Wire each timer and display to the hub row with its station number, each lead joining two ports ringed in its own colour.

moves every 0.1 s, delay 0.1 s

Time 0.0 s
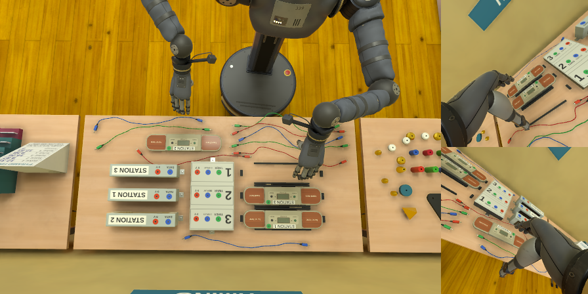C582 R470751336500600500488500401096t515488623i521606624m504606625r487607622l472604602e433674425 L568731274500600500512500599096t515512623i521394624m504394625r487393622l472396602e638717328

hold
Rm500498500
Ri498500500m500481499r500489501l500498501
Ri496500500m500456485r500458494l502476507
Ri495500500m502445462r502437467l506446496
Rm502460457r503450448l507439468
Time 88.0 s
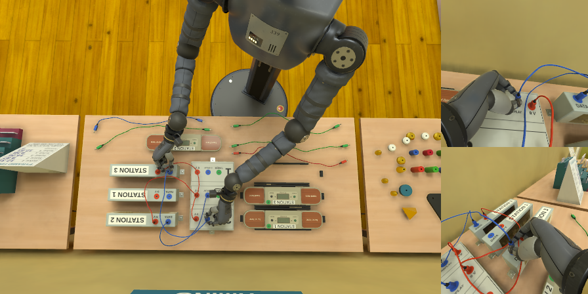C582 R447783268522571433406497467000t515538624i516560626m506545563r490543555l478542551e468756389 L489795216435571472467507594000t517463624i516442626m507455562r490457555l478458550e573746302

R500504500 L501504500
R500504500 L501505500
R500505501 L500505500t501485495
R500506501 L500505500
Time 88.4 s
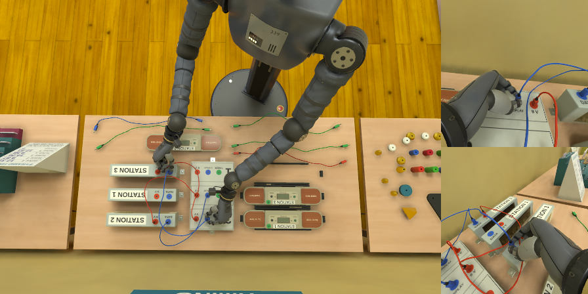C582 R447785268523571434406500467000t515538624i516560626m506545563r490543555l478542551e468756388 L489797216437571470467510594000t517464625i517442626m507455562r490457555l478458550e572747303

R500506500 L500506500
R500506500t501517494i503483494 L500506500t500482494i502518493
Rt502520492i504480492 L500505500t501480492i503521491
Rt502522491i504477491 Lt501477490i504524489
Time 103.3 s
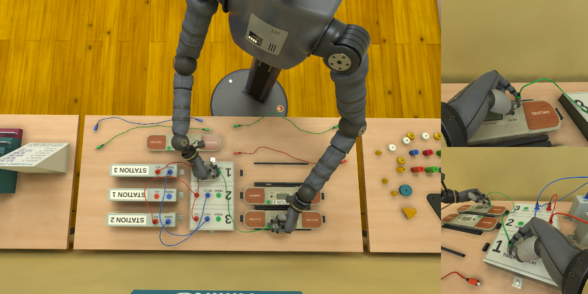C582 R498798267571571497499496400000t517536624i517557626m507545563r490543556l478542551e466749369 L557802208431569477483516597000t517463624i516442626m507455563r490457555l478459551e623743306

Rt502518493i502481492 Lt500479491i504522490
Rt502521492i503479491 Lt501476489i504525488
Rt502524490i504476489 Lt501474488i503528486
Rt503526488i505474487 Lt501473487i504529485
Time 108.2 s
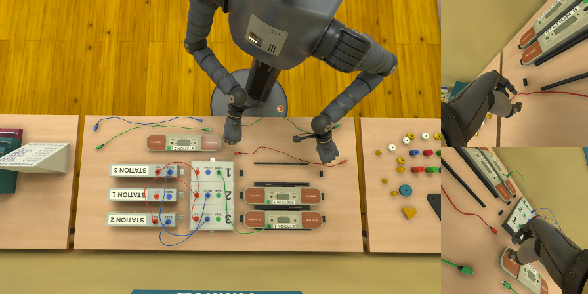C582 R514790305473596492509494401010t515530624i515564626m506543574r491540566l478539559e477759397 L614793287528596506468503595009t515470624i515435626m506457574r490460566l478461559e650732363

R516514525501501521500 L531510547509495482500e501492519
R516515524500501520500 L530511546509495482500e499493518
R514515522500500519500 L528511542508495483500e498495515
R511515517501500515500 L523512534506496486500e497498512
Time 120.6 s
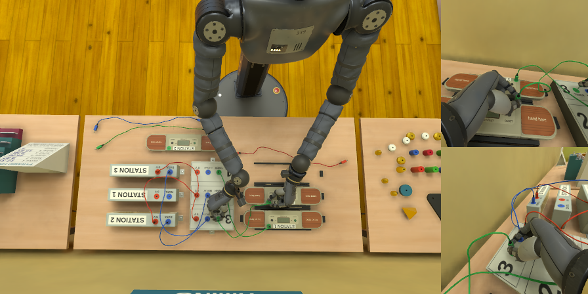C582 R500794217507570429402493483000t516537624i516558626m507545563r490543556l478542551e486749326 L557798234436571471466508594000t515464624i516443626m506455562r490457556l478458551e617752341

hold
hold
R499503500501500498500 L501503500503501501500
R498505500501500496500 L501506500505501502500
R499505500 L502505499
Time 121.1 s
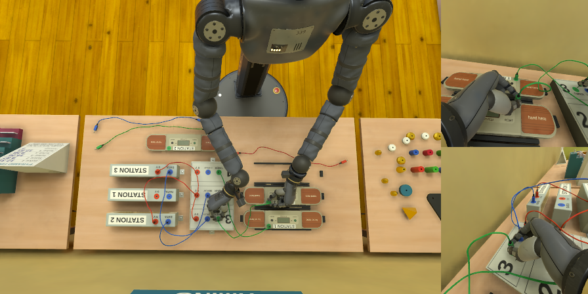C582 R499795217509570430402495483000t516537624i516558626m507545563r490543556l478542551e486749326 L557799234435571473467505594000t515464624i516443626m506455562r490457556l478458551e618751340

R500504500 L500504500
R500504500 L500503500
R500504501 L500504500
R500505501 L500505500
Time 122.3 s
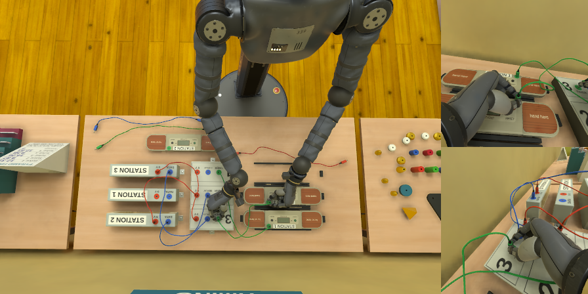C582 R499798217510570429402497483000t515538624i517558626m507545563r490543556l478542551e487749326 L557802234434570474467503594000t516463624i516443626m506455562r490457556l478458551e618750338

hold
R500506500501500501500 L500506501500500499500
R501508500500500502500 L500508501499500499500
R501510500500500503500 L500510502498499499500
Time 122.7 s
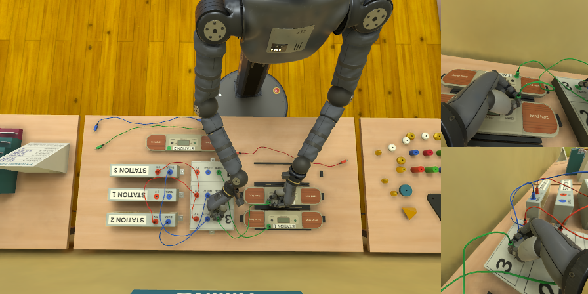C582 R499798217509570429402495483000t516538624i516558626m507545563r490543556l478542551e487749326 L557802234434570474467504594000t516463624i516443626m506455562r490457556l478458551e618750338

R501510499500500503500 L499512502498499499500
R501511500501500503500 L499512502498500498500
R501513500501500504500 L499513502498500498500
R501515500501500504500 L500515502498500498500
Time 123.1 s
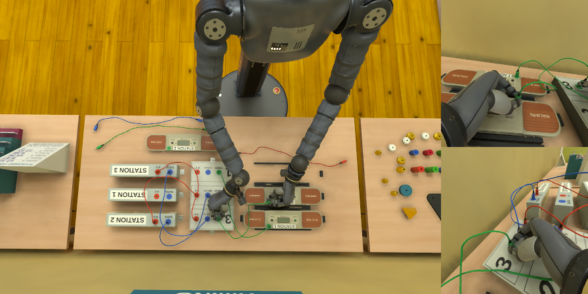C582 R500799217506569428402490483000t516538624i516558626m507545563r490543556l478542551e489749325 L557803235435570470467510594000t516462624i516442626m506455562r490457556l478458551e615752340

R501516500501500503500 L500516502499500498500
L499516502
R500515499 Li506531484
hold
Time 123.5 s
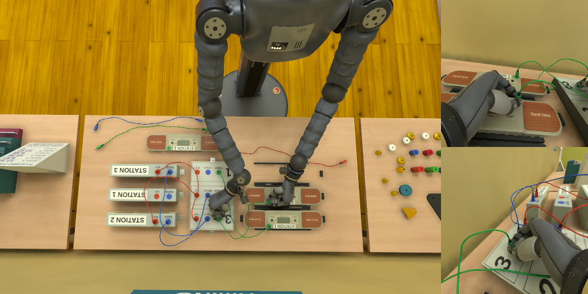C582 R500800217503568427402486484000t517538624i516558626m507545563r490543556l478542551e491748324 L557804235435569467467514593000t517462623i516442626m506455562r490457556l478458551e613752342

hold
R500516498503500499500 L500517500
R500518498503500498500 L500518500504500499500
R500515498 L499516500
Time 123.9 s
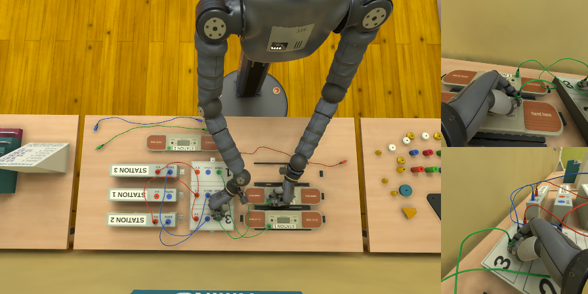C582 R500801217503569427402487484000t518539623i516558626m507545563r490543556l478542551e491748324 L557805235435569467467513593000t518461623i516442626m506455562r490457556l478458551e613753342

hold
hold
R500513498t500514495i503483494 L499513501t500487495i503517494
R500511498t501500500i500499500 L499512501t500499500i500501500
R500508498t500498500i500501500 L499509500t500502500i500499500
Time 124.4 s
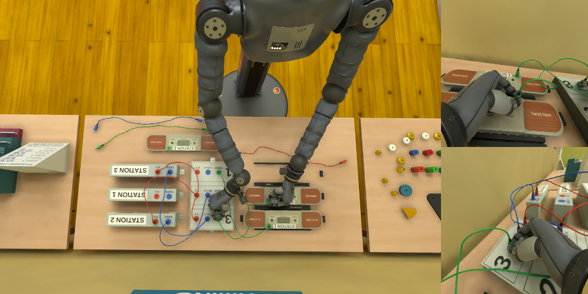C582 R500801217503568427402487484000t518539623i517559626m507545563r490543556l478542551e491748324 L557805235435569468467513593000t518461623i516441626m506455562r490457556l478458551e613752341

R500503498t499497500i499502499 L499505500t499503500i499498499
R500497498t498496500i499503499 L500498500t498504500i499497499
R500495499t498493500i499505499m500500502r500499502l500499501 L500495501t498507500i499494499m500500502r500501502l500501501
R500494501t497493501i499503500m500500504r500497503l501498505 L500495501t497507501i499496500m500501507r500504504l500502505
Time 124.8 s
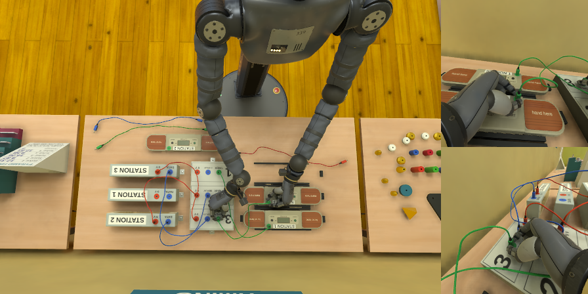C582 R500802217504570429402488483003t519536623i516562626m507545563r490543556l478542551e491749325 L557806235436570469467511594003t518465623i516438626m506455562r490457556l478458551e614753342

R500494504t497496501i499501500m500500505r500498506l500499504 L501497501t498504501i500499500m500501505r500501505l500501504
R499489506m500499508r500499504l501498504 L503496501m500501507r500501503l501502504
R499482508l500499504 L505492502t499500500m500500505r500499504l501501504
R500473509501499501500m500499504r500500502l501499504e486503508 L507485503m500500505l501501504
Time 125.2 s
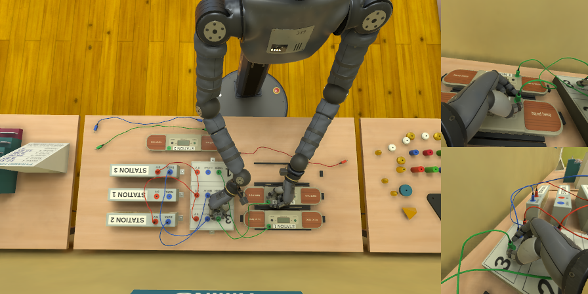C582 R500798218504570429402488483010t515530624i515565626m507544569r490540561l478540555e489749327 L558804235436570469467511594010t516471624i515435626m507457568r490459560l478460555e615753342

R502465510502498502500m500500502r500500502l500500503e484502507 L507476504r500499503e518499504
R504464514505496505500m500500502r500500502e485501507 L509469505501500498500m500500502r500500502e522498503
R506469517508493509500r500500502e486500506 L512465506502500495500l500500501e522497502
R509480521510490512500r500500502e487500506 L518469509504499492500r500501501e523496502
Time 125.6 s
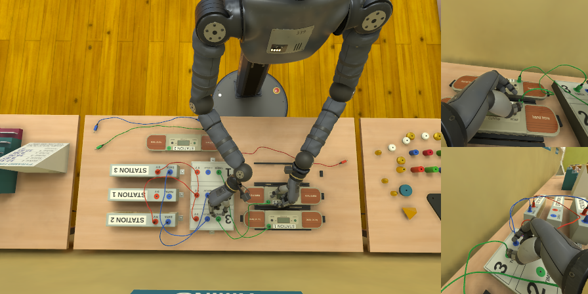C582 R501784223503573432403485479010t515530625i515565626m507544573r490540564l478539559e482751330 L561794237437571469467511594010t515471624i515435626m507457573r490459564l479461559e622753344

R511490525512488514500r500500502e487501507 L523477512506499488500r500501501e523494501
R511496527514487515500i500499500e488500506 L530489515507499484500e523493500
R512501528514487516500 L535498517508499482500e522493500
R512503528514487516500 L537504518509498480500e520493500
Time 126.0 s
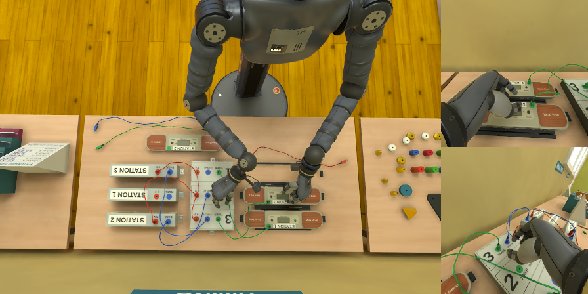C582 R505779235498584446413472459010t515530625i515565626m507544574r490540566l478539559e476751333 L572784242451584475467509594010t515471624i515435626m507457574r490460566l479461560e632750345

R512503528515487516500 L537507518510498480500
R513503528515487516500 L537508518510498480500
R513504528514487516500 L537508518509498480500
R512504529514487515500 L537509518509498480500
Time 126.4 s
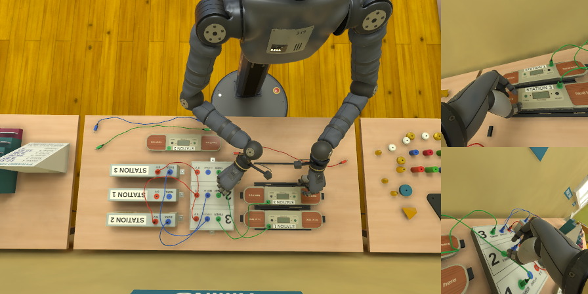C582 R510780248485592464432464436009t515530625i515564626m507544574r490540566l478539559e473751335 L589787251479597486466506594010t515471624i515435626m507457574r490460566l479461560e640747345

R512504529515487515500 L537509518510498480500
R513507529515487516500e499498498 L537509518510498480500
R513510528514487516500e501499497 L536509518509499480500
R513513528514487516500e503501499 L537510518509499480500
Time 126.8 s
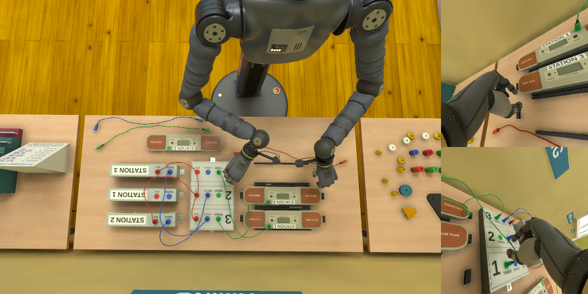C582 R515782262468592480456466417009t515530625i515564626m507544574r490540566l478539559e472750335 L607791260510600500464503593010t515471624i515435626m507457574r490460566l479461560e645745346

R514516529515487515500 L537510518509498480500
R513518529515487515500 L537510518509498480500e508494498
R513520529514487516500 L536510518510498480500
R512521528514487515500 L536511517509498481500
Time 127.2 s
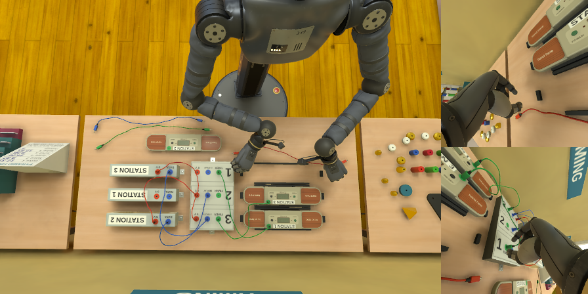C582 R519789275449585491481478404009t515530625i515564626m507544574r490540566l478539559e475751335 L625795268539591514463501593010t515471624i515435626m507457574r490460566l479461560e649743346

R512522527513488514500 L533512516508498482500
R509521523511491511500 L526513514507498485500
R507518517508493508500 L519512510505499490500
R504514510505496505500 L511510506503500494500
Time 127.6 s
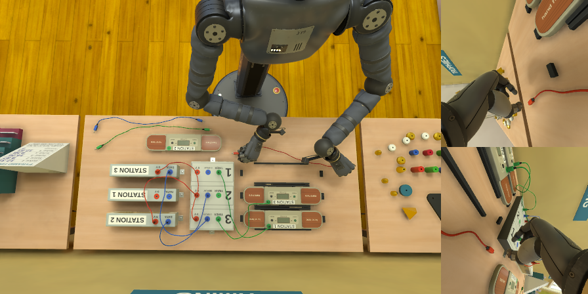C582 R524798287433574495502495400009t515530625i515564626m507544574r490540566l478539559e479753337 L640799276560575526460500592010t515471624i515435626m507457574r490460566l479461560e650742347

R502510505502498502500 L505508502501500497500
R501505501
R500502500500500500500
hold
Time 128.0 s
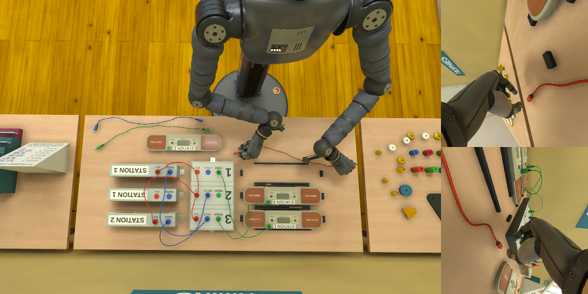C582 R525802289429571496506500400009t515530625i515564626m507544574r490540566l478539559e481754338 L643803278565571529460500592010t515471624i515435626m507457574r490460566l479461560e650743347

L500500500
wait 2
R497504500500499500500 L500505501
R495509500 L501510503500501500500
R493514501500498499500e494499500 L501514503
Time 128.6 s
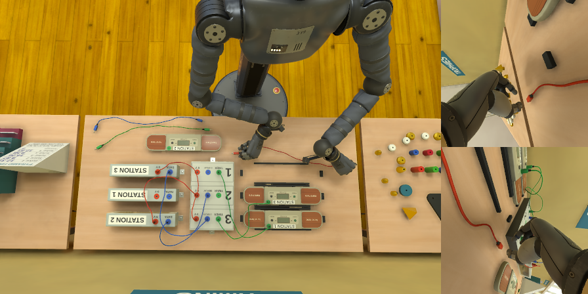C582 R525803289429571495507500400009t515530625i515564626m507544574r490540566l478539559e481754338 L643803278564571528460500592010t515471624i515435626m507457574r490460566l479461560e650743347

R493517500 L502516503500501499500
R495515500500499499500 L501515502
R498512500 L501511501
R500508500 L500507500
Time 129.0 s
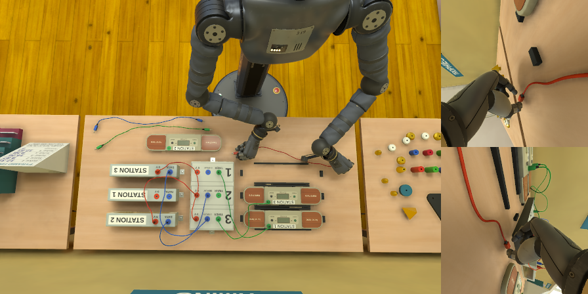C582 R522810289430571494509500400009t515530625i515564626m507544574r490540566l478539559e478754339 L644810279566570528461500592010t515471624i515435626m507457574r490460566l479461560e648744348

R500505500 L500505500
hold
hold
Rt501504500i501494500 Lt500497500i500505500
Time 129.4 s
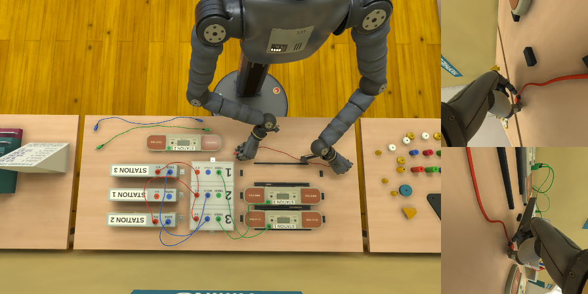C582 R522812289430571494509500400009t514530624i515564626m507544574r490540566l478539559e479754340 L644812279566570527461500592009t515471624i515435626m507457574r490460566l479461560e647745348

Rt501505500i501493500 Lt500496500i500506500
Rt501505500i501492500 Li501507499
Rt500505500i501491499 Lt500496500i501509499
Rt500505500i501490499 Lt500496500
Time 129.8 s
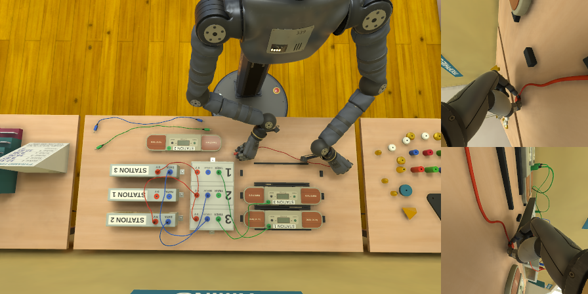C582 R522812289430571493509499400004t515534625i515561627m507544574r490540566l478539559e479754339 L644812278566570527461501592005t515467624i515438626m507457574r490460566l479461560e647745348

Rt500503500 Lt500496500i501508499
Rt501511496i503484494m500500499r500500499l501500499 Lt500499500i501505499
Rt503522491i505474489m500500497r500500497l501500497 Lt501489496i502515494m500500499r500500499l500499499
Rt504530486i507467483 Lt503479491i505525489m500500497r500500497l501500497
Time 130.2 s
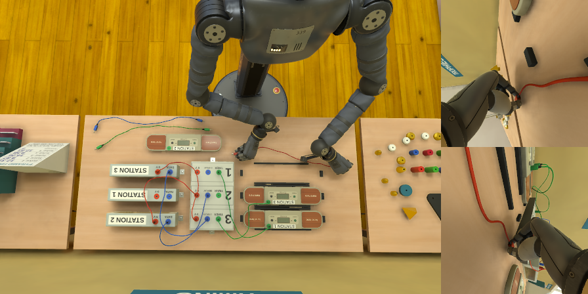C582 R522812289430571493509499400000t515535625i516558627m507544574r490540566l479539559e479754339 L644812278566570527461501592001t515465625i515441627m507457574r490460566l479461560e647745348

Rm500500497r500500497l501500497 Lt503472487i506531484l501500497
Ri507467483m500500497r500500497l501500498 Li506530485m500500497r500500497l501499497
Rm500500497l500500498 Lm500500497r500500497l501500497
Rm500500497r500500497l500500498 Lt504474488m500500497l500500498
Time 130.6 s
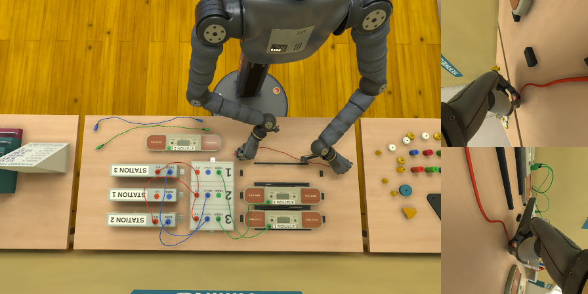C582 R522812289430571493509499400000t515537624i516557627m507544570r490540562l479539556e479754339 L644812278566570527461501592000t515463623i516443626m507456571r490460562l479461556e647745348

Lm500500497r500500497l500500498
Rm500500497r500501497l500501498
R500501502 Lm500500497r500499497l500499498
R501499502m500500497l500501498 L498499501
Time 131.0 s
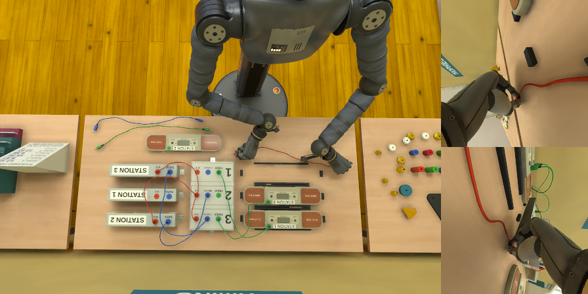C582 R522812289430571493509499400000t515537624i516557627m507544566r491541558l479540553e479754339 L644812279566570527461501592000t515463623i516443626m507456567r490460559l479460554e647745348

R503494500m500500497r499501498l500501499 L497495501m500500497l500499498
R505484497501500499500t504525489i506470486m500501498l500501499 L494485500500500502500t503477490i505528487m500500497r499499499e507495499
R507474495500500497500t503517493i504478491m500501498l500501499 L490474499499500503500t502485495i503520492m500499498r499499499l500499499e510493499
R508464490500500493500t502513496i503482494r500501499l500501499 L486463497497500506500t502489496i502515494m500499498l500499499e511492500
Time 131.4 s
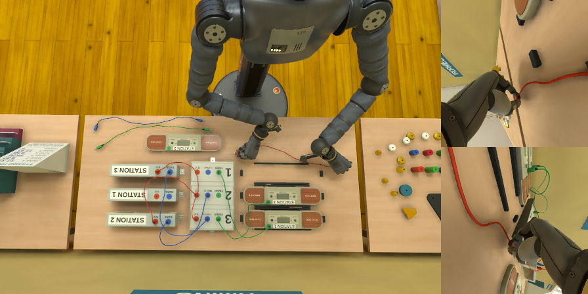C582 R524807289431572494509500400000t515537624i516557627m507545563r490542556l478541551e479754339 L642807279564572527461500592000t515463624i516443626m507456564r490459557l478459551e648744348

R509455484500501489500t502514495r500502499 L483455494495500510500r500499499e512491500
R508451477500502484500 L481450491493500515500t502486496i503517494r500498499e513490499
R506450473500502481500i503483494 L479449488492500518500t502483494i503519493
R505450470500501479500 L478450487491500520500t503479492i504521491
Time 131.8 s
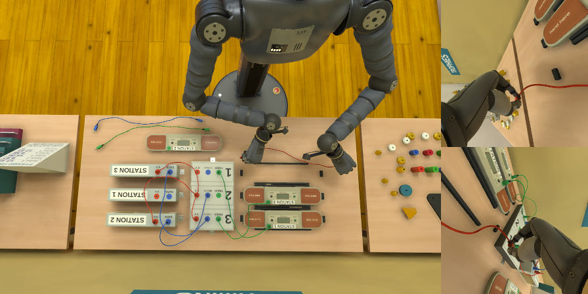C582 R528787280447585495507498400000t515535624i516557627m507545562r490543555l478542550e476751334 L633787275550584520462501592000t515465624i516444626m507455562r490457556l478458551e654740348

R505451468499502478500e491490485 L477451486491500521500t503481493i504519492
R505453467499502477500e493490485 L477453486491500521500t502487496i503514495
R506455467499502476500e496491487 L477455486490500521500
R505457467499502476500 L476459486490500522500i497514494
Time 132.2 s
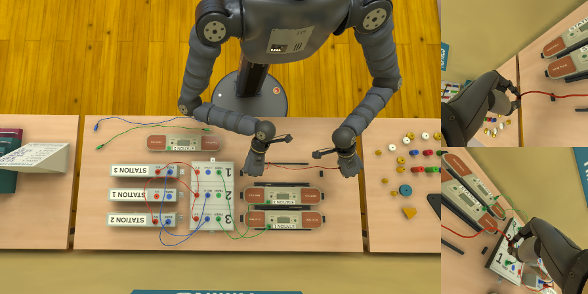C582 R532766266479598495503496400000t515536624i516557627m507545562r490543555l478542550e472747328 L622767268521598506461502592000t514464624i520444626m507455562r490457556l478458551e656738346

R505460467500502476500 L477461486490500522500t504487495
R505463467500502476500 L477464486490500521500
R505466467499502476500 L476466486490500522500e494503496
R505468466499502476500 L476469486490500522500i502513495
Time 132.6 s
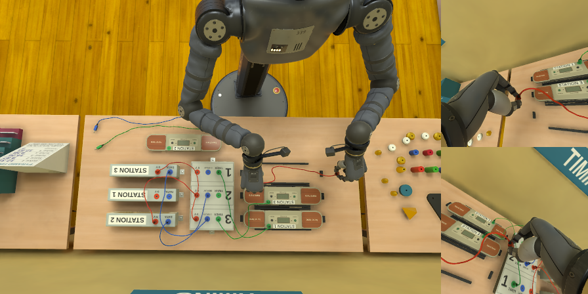C582 R536749252515599495499495400000t515536624i516557627m507545562r490543555l478542550e473744323 L610750262488599491460504592001t516465624i516444626m507455562r490457556l478458551e654739344

R506471467499502476500t503517494i503482493 L477472487489500522500
R506475467499502476500 L477476487490500522500
R505479468499502476500t503520493i504479492 L477479487490500521500
R505483471499502478500t503523491i504476490 L479484487491500519500
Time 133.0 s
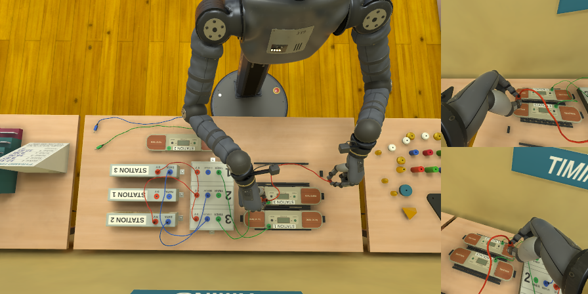C582 R539736237550586494494496400000t515536624i516556627m507545562r490543555l478542550e477742319 L599737255456587476459504591001t516465624i516444626m507455562r490457556l478458551e650741344

R504488476499502482500t503525490i505473488 L482489489492500516500t501485495i502515494
R503493483499501487500t504528488i506471486 L487494493494500512500t501486496i502513495
R502497489499501492500t504526489i505472487 L492496496496499508500
R502498495t503518493i503481492
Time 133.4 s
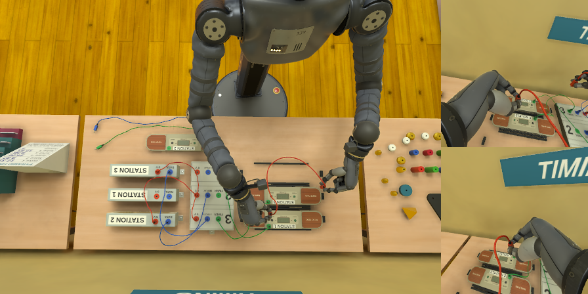C582 R542731227569572492492497400000t515536624i516556627m507545562r490543555l478542550e481742317 L591732250439572468458505591001t516465624i516444626m507455562r490457556l478458551e643746346

R501499499t503515495i503484494 L499500500
R500500501500500500500
hold
hold
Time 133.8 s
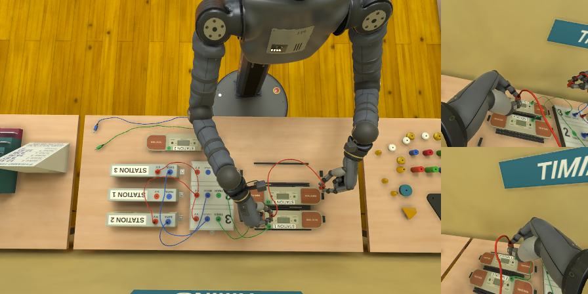C582 R542731226571570492491497400000t516536624i517557627m507545562r490543555l478542550e482742317 L590732250438571467457505590000t516465624i516443626m507455562r490457556l478458551e642747346

hold
B500500503
B500500510
B500500518
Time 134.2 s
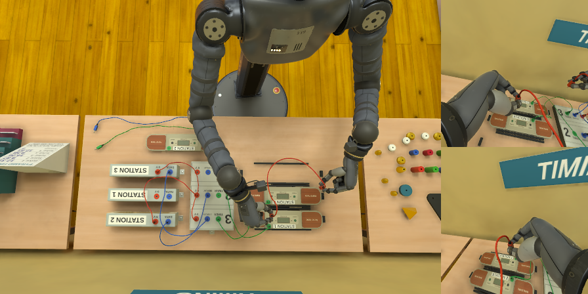C582 R543731226571570492492497400000t516536624i517557627m507545562r490543555l478542550e482742317 L591732250438571466457505590000t516465624i516443626m507455562r490457556l478458551e642747346

R501500500 B500500526
R502500500 L502500501 B500500533
B500500539
B500500545
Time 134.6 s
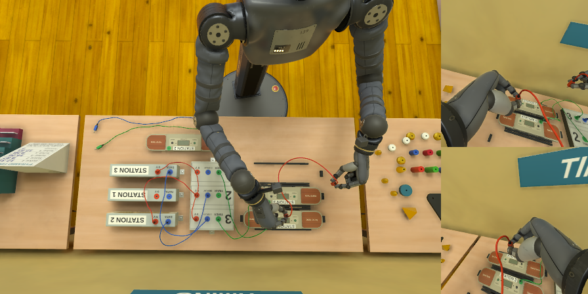C582 R557731226571570498501497400000t516536624i517557627m507545562r490543555l478542550e488742312 L603732254441571461449505586000t516465624i516443626m507455562r490457556l478458551e646747353

B500500552
R501500500 B500500558
B500500563
L501500501 B500500567
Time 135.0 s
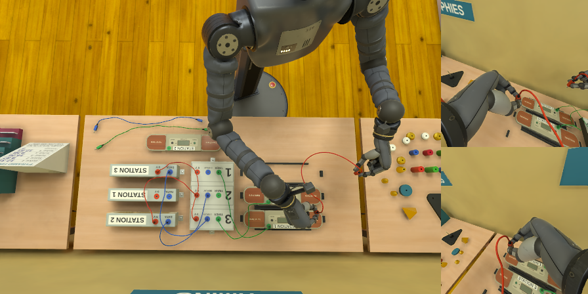C582 R585731229570570510517497402000t516536624i517557627m507545562r490543555l478542550e501742303 L625732265449571452436505576000t516465624i516443626m507455562r490457556l478458551e650747369

L501499501 B500500571
R500499501 B500500574
B500500577
B500500580
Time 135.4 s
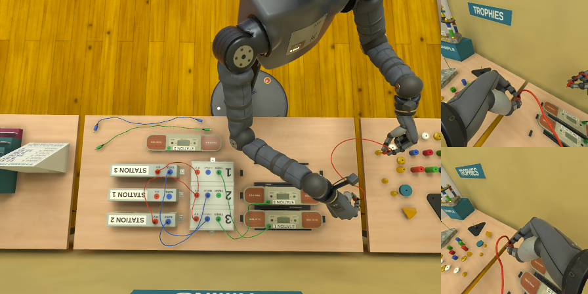C582 R619731241566570525538497408000t516536624i517557627m507545562r490543555l478542550e521742294 L651732285460571442420505560000t516465624i516443626m507455562r490457556l478458551e653747391

B500500582
R500500501 L500500501 B500500582
B500500582
B500500581
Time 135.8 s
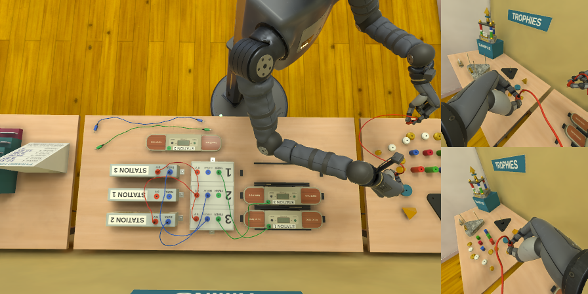C582 R655731263558570541560497420000t516536624i517557627m507545562r490543555l478542550e546742290 L674732313476571434408505538000t516465624i516443626m507455562r490457556l478458551e649747416

B500500580
L500500500 B500500578
B500500576
B500500572
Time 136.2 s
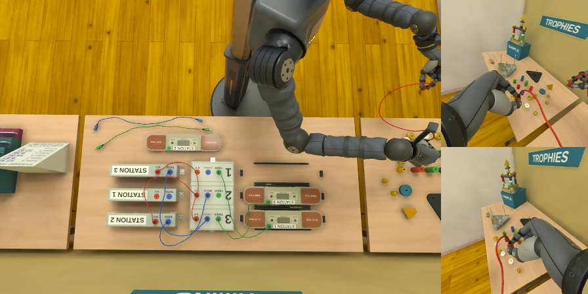C582 R682731292546570554578497437000t516536624i517557627m507545562r490543555l478542550e571742292 L689732345493571430401505515000t516465624i516443626m507455562r490457556l478458551e640747440

B500500568
B500500563
L499499499 B500500558
B500500552
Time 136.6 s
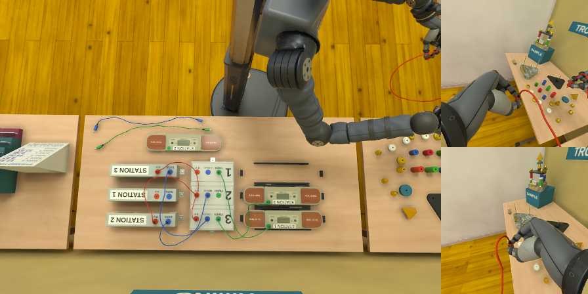C582 R700731321534570562589497455000t516536624i517557627m507545562r490543555l478542550e591742298 L695732375508571430400505494000t516465624i516443626m507455562r490457556l478458551e627747457

R499500499 B500500546
L500500499 B500500540
R500499498 B500500533
B500500526
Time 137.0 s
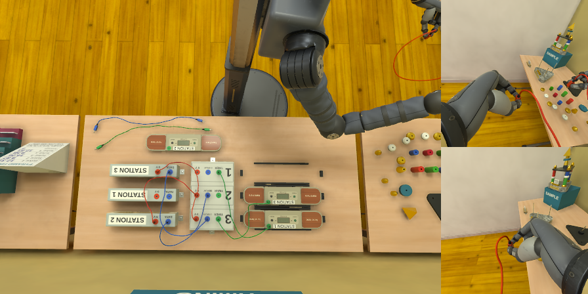C582 R707731342525570566594497467000t516536624i517557627m507545562r490543555l478542550e604742305 L696732395517571432402505481000t516465624i516443626m507455562r490457556l478458551e617747468

B500500518
R499500499 B500500511
L499500498 B499500504
R499500499 B495500501
